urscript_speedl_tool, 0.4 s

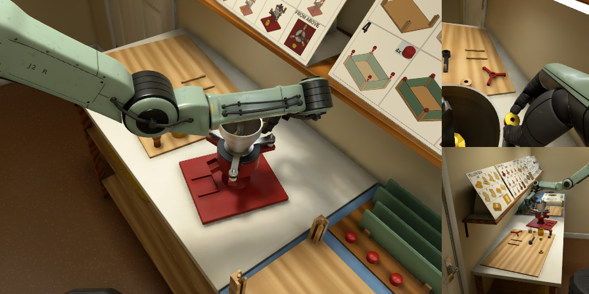R 148 709 792, -29 95 9, 18 -4 98, 9, tips 20 36 148, 21 76 150, 8 54 76, -13 52 68. Base. Camera 885, 2 71 70, 100 -3 0

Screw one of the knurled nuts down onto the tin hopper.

speedl(in_tool([-0.038, -0.062, -0.043, 0.06, 0.03, 0.00]), a=5)
rq_move(255)
set_thumb([0.000, 0.000, 0.000])
set_index([0.000, 0.000, 0.000])
set_middle([0.000, 0.000, 0.000])
set_ring([0.000, 0.000, 0.000])
set_base([0.000, 0.000, 0.000])
